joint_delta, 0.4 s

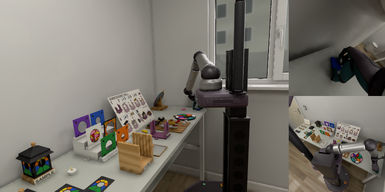R joints 86 71 14 81 103 -50 -28, 78 -552 2, 4 -13 -99, -97 -22 -1, 19, tips 17 22 107, 17 69 108, 6 44 66, -10 40 58, -21 40 53. Torso joints 775. Base. Camera 277 1243 485, 18 -97 -18, -98 -17 -6

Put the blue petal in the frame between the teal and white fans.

R500450515526537466512485t500506498i501493498m500501497r500501499l500500498 B500500500
